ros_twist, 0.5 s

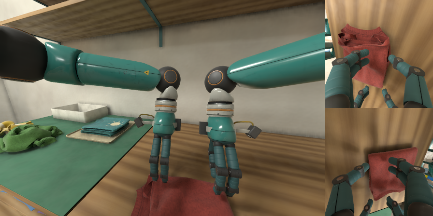R 434 -36 60, -30 -4 -95, -94 -12 30, 44, tips 0 -31 145, 12 30 147, -12 30 147. L 421 99 63, -30 -4 -95, 94 13 -30, 43, tips 0 31 146, 12 -30 146, -12 -30 146. Base. Head 18 14. Camera 197 28 285, 92 29 -24, 30 -95 0

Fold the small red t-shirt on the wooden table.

right_twist: {linear: {x: -0.001, y: -0.003, z: -0.061}, angular: {x: 0.00, y: 0.00, z: 0.00}}
right_gripper: {position: 0.044}
right_thumb: {thumb_x: 0.000, thumb_y: 0.000, thumb_z: 0.000}
right_index: {index_x: 0.000, index_y: 0.000, index_z: 0.000}
right_middle: {middle_x: 0.000, middle_y: 0.000, middle_z: 0.000}
left_twist: {linear: {x: -0.001, y: -0.001, z: -0.062}, angular: {x: 0.00, y: 0.00, z: 0.00}}
left_gripper: {position: 0.044}
left_thumb: {thumb_x: 0.000, thumb_y: 0.000, thumb_z: 0.000}
left_index: {index_x: 0.000, index_y: 0.000, index_z: 0.000}
left_middle: {middle_x: 0.000, middle_y: 0.000, middle_z: 0.000}
cmd_vel: {linear: {x: 0.000, y: 0.000}, angular: {z: 0.000}}
head: {pan: 0.00, tilt: 0.00}
